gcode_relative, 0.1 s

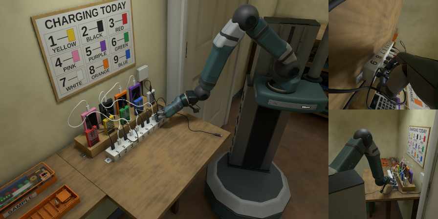R 263 -568 49, -28 -84 -47, 95 -31 0, 3, tips 16 33 107, 18 58 111, 6 45 63. Base. Camera 1173 -340 749, -79 -17 -59, -21 98 0

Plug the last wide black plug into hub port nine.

G91 G1 X0.0 Y0.0 Z2.0 A0.0 B0.0 C0.0 S0.0
M100 (thumb) -1.0 -9.0 6.0
M100 (index) -3.0 11.0 7.0
M100 (middle) 0.0 -1.0 5.1
